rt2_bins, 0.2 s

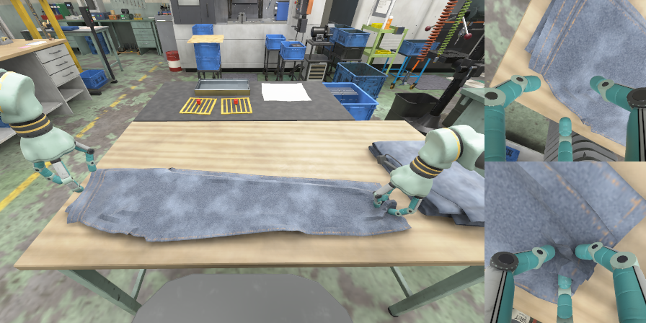R 472 -444 19, 0 15 -99, 1 -99 -15, 31, tips 0 -23 146, 21 11 145, -20 11 146. L 471 451 139, 0 0 -100, 92 -38 0, 70, tips 0 43 147, 37 -21 147, -37 -21 147. Base. Head 0 41. Camera 108 1 518, 75 0 -66, 0 -100 0

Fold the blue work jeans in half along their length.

0 128 127 128 128 128 128 216 128 133 126 122 124 125 134 125 125 128 128 128 128 128 128 129 128 128 128 128 128 128 128 128 128 128 128 128 128 128
